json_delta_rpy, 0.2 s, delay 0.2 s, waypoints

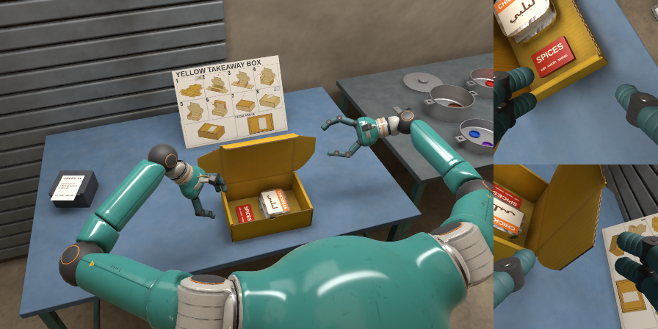R 601 -217 221, 26 92 -31, 75 1 67, 65, tips 0 -42 145, 12 41 146, -12 40 146. L 476 169 173, 6 -50 -87, -82 47 -33, 65, tips 0 42 146, 12 -41 147, -12 -40 147. Base. Camera -307 228 1029, 72 -14 -68, -22 -98 -3

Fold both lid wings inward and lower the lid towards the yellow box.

{"right": {"position": {"x": 6.0, "y": -0.6, "z": 2.6}, "rotation": {"roll": -2.6, "pitch": 16.7, "yaw": -5.6}, "thumb": {"thumb_x": 0.0, "thumb_y": 0.2, "thumb_z": 0.4}, "index": {"index_x": 0.0, "index_y": 0.0, "index_z": 0.2}, "middle": {"middle_x": 0.0, "middle_y": -0.2, "middle_z": -0.1}}, "left": {"position": {"x": 33.4, "y": 36.3, "z": 21.0}, "rotation": {"roll": -9.6, "pitch": 8.8, "yaw": 10.5}, "thumb": {"thumb_x": 0.0, "thumb_y": 0.0, "thumb_z": 0.1}, "index": {"index_x": 0.0, "index_y": 0.1, "index_z": 0.1}, "middle": {"middle_x": 0.0, "middle_y": -0.3, "middle_z": 0.0}}, "base": {"forward": 0.8, "left": 0.0, "turn_left": 0.0}}
